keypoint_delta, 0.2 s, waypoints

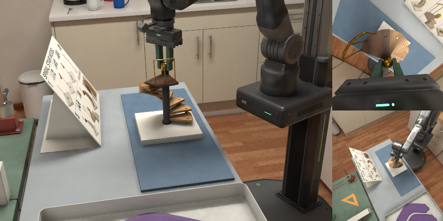R -19 474 1300, 0 100 0, -78 0 63, 27. Base. Camera 1572, -1 44 90, 100 3 0

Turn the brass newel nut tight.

R500500500511499490488499509 B500500500
